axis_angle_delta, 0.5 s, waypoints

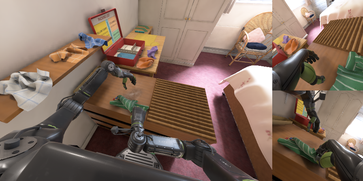R 354 85 767, 44 22 -87, 89 -4 45, 0, tips 15 47 121, 21 58 126, 4 54 124, -13 51 122, -27 53 109. L 546 158 807, -13 -16 -98, -77 64 -1, 60, tips 15 -9 125, 21 -84 125, 3 -85 125, -13 -84 122, -28 -87 109. Base. Head 12 50. Camera 97 17 1310, 63 13 -77, 21 -98 0

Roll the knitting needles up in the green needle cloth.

right position: -0.4 -0.1 -0.6; rotation: -0.11 -0.99 -0.01 1.8; thumb: 0.3 1.7 -0.8; index: -0.1 -1.7 -0.7; middle: 0.1 -0.2 -0.2; ring: 0.0 0.0 0.0; little: 0.0 0.0 0.0
left position: -0.9 -0.8 -0.4; rotation: 0.38 0.50 0.78 4.7; gripper: 5.3; thumb: 0.1 -0.6 0.0; index: -0.1 0.4 0.0; middle: 0.0 0.1 0.0; ring: 0.0 0.0 0.0; little: 0.0 0.2 0.0
base: 0.0 0.0 0.0
head: -0.1 0.0
